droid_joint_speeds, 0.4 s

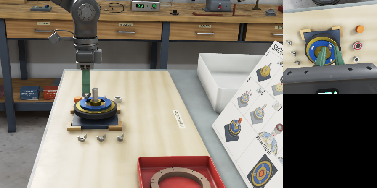R joints -12 29 94 0 56 -170, 503 26 103, 0 0 -100, -3 100 0, 20. Torso joints 436. Base. Camera 581 -1016 500, 7 93 -37, 100 -7 4

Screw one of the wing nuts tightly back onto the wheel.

[0.00, 0.06, 0.04, 0.00, -0.10, 0.00, 0.82, 0.000, 0.000, 0.000, 0.000]
